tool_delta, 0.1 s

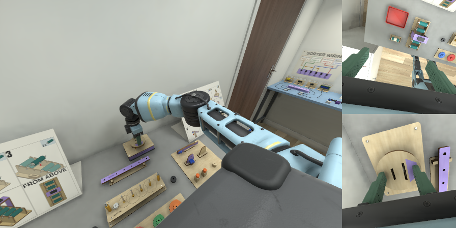R -188 506 477, 0 100 0, 55 1 -83, 52. L -517 161 -65, 0 100 0, 80 0 60, 110. Base. Head -37 35. Camera 579, 0 57 82, 100 0 0

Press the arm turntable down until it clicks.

R500500508 L500500500 B500500500
